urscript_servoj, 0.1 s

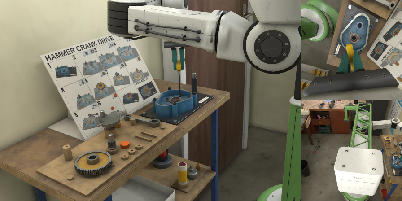R joints 74 96 93 84 -97 -88 -18, 80 -463 1018, 0 1 -100, 64 -77 -1, 15. Torso joints 410. Base. Camera 983 283 1376, -65 -65 -38, -68 73 -7
servoj([1.2924, 1.6782, 1.6169, 1.4684, -1.6878, -1.5357, -0.3080])
rq_move(215)
set_torso([0.410])
set_base([0.000, 0.000, 0.0000])

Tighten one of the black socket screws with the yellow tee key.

servoj([1.2911, 1.6833, 1.6311, 1.4711, -1.6936, -1.5194, -0.7874])
rq_move(255)
set_torso([0.412])
